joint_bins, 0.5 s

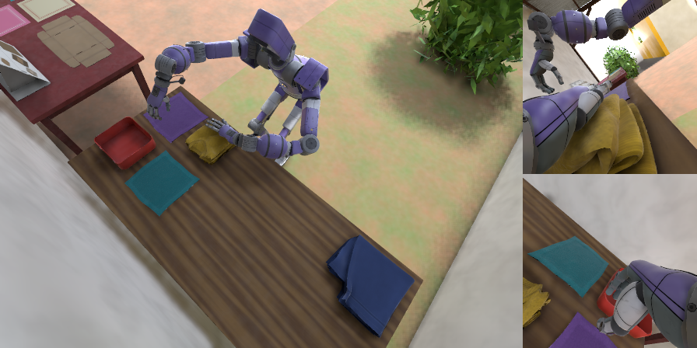R joints 132 33 -64 65 67 -83 20, 709 -205 193, 0 0 -100, 99 13 0, 43, tips 15 18 124, 21 76 125, 4 76 125, -13 76 122. L joints 98 40 -60 96 113 -52 -48, 539 0 34, 4 -46 -89, -8 88 -46, 30, tips 56 -104 75, 27 -144 97, 5 -153 102, -18 -145 97. Torso joints 250. Base. Camera 1048 624 1196, -37 -25 -89, -66 75 6

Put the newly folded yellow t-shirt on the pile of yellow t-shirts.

128 128 128 128 128 128 128 115 128 128 128 128 128 128 128 128 128 128 128 128 123 127 128 126 127 130 123 78 128 128 128 128 128 128 128 128 128 128 128 128 128 128 128 128
